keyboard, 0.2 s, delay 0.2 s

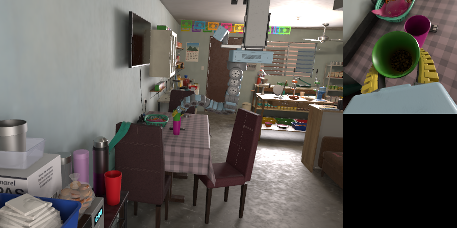R 80 583 2496, -37 70 61, 86 0 52, 67. Base. Camera 1629, 1 22 97, 100 -5 0

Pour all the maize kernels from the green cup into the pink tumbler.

> a5 w2 k6 e3 j1 x22
